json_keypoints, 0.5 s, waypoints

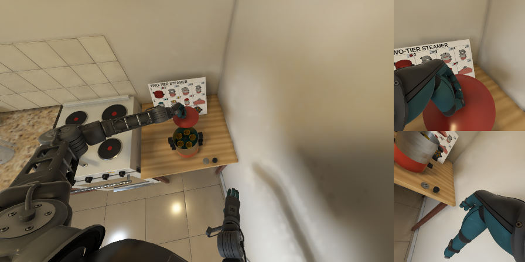R 266 -133 988, 16 -15 -98, 97 20 13, 96, tips 15 -12 123, 21 106 124, 4 106 125, -13 107 122. L 615 292 1053, 26 -48 -84, -88 -48 0, 0, tips 17 -36 106, 19 -51 108, 7 -45 63, -10 -43 56. Base. Head 25 63. Camera 217 27 1750, 41 19 -89, 43 -90 0
{"right": {"points": [247.0, -114.6, 1104.7, 210.0, -144.4, 980.2, 322.6, -120.7, 995.1], "thumb": [15.0, -12.1, 123.1], "index": [21.1, 105.7, 124.2], "middle": [4.0, 106.4, 125.3], "ring": [-12.5, 106.7, 121.6]}, "left": {"points": [583.8, 349.8, 1153.4, 606.0, 286.9, 1053.1, 623.6, 296.5, 1053.0], "thumb": [17.3, -36.0, 106.5], "index": [19.1, -51.4, 108.3], "middle": [6.6, -44.7, 62.6], "ring": [-9.9, -43.4, 55.5]}, "base": [0.0, 0.0, 0.000], "head": [0.441, 1.100]}

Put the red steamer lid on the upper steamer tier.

{"right": {"points": [247.5, -114.0, 1104.9, 210.7, -143.6, 980.3, 323.2, -120.0, 995.4], "index": [21.1, 105.6, 124.3], "ring": [-12.6, 106.7, 121.6]}, "left": {"points": [483.3, 288.1, 1143.3, 526.6, 236.7, 1043.4, 539.8, 251.6, 1043.5], "thumb": [20.6, -56.0, 93.6], "index": [24.3, -32.6, 92.1], "ring": [-9.9, -43.4, 55.6]}}
